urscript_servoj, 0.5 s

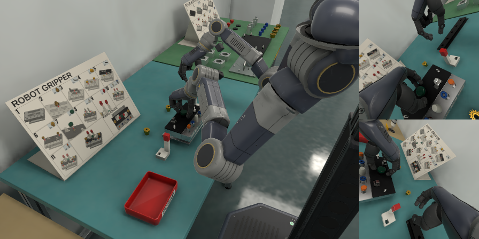R joints 5 26 5 91 25 -90 -44, 528 -182 137, 0 0 -100, 77 64 0, 21, tips 15 29 124, 24 65 125, 6 65 125, -10 40 66, -22 39 60. L joints 29 38 -82 96 16 -69 38, 473 -1 93, 0 0 -100, -92 39 0, 34, tips 15 -23 124, 24 -71 125, 6 -71 125, -10 -40 66, -21 -39 59. Torso joints 674. Base. Camera 125 748 701, 35 -71 -62, -90 -44 1
servoj([0.0900, 0.4469, 0.0794, 1.5820, 0.4395, -1.5745, -0.7624]) # right
rq_move(199) # right
set_thumb([0.015, 0.029, 0.124]) # right
set_index([0.024, 0.065, 0.125]) # right
set_middle([0.006, 0.065, 0.125]) # right
set_ring([-0.010, 0.040, 0.066]) # right
set_little([-0.022, 0.039, 0.060]) # right
servoj([0.5026, 0.6593, -1.4335, 1.6763, 0.2765, -1.2102, 0.6627]) # left
rq_move(166) # left
set_thumb([0.015, -0.023, 0.124]) # left
set_index([0.024, -0.071, 0.125]) # left
set_middle([0.006, -0.071, 0.125]) # left
set_ring([-0.010, -0.040, 0.066]) # left
set_little([-0.021, -0.039, 0.059]) # left
set_torso([0.674])
set_base([0.000, 0.000, 0.0000])

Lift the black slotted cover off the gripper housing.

rq_move(198) # right
set_ring([-0.010, 0.040, 0.067]) # right
set_little([-0.021, 0.039, 0.060]) # right
servoj([0.5050, 0.6493, -1.4404, 1.6597, 0.2689, -1.1925, 0.6575]) # left
rq_move(188) # left
set_thumb([0.015, -0.027, 0.124]) # left
set_index([0.024, -0.067, 0.125]) # left
set_middle([0.006, -0.066, 0.125]) # left
